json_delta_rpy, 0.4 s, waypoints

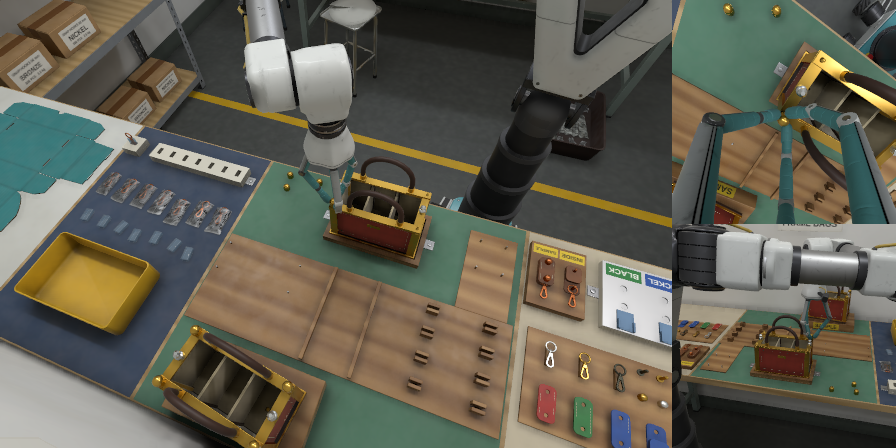R 417 -313 132, 0 0 -100, -18 98 0, 10, tips 0 -11 199, 10 2 199, -9 9 199. Base. Camera 773 -84 740, -44 -28 -86, -49 87 -4

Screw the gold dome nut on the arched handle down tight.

{"arm": {"position": {"x": -0.1, "y": 0.1, "z": 0.8}, "rotation": {"roll": 0.1, "pitch": 0.1, "yaw": -30.5}, "grip": 0.00, "thumb": {"thumb_x": 0.0, "thumb_y": 9.4, "thumb_z": -3.1}, "index": {"index_x": -14.9, "index_y": 0.4, "index_z": -4.2}, "middle": {"middle_x": 9.5, "middle_y": -15.7, "middle_z": -5.9}}, "base": {"forward": 0.0, "left": 0.1, "turn_left": 0.0}}
